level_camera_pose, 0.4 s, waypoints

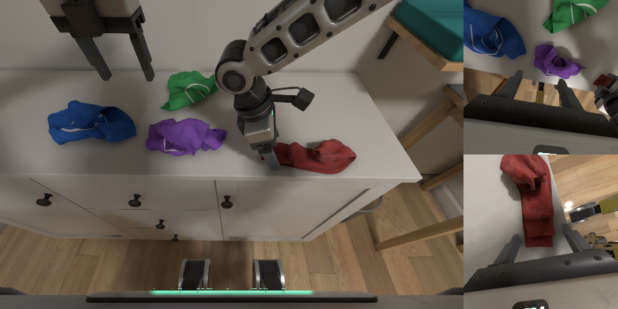R 98 349 268, 42 91 -5, -11 0 -99, 85. L -190 193 322, 0 100 0, 100 0 -3, 70. Base. Head 0 54. Camera 1176, 0 81 58, 100 0 0
R525587317542591495489500401085 L453548330500600500600500497070 B500500500 E500500

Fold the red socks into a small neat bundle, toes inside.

R525590317542591495490500400085 L452548330500600501600500497070 E503497
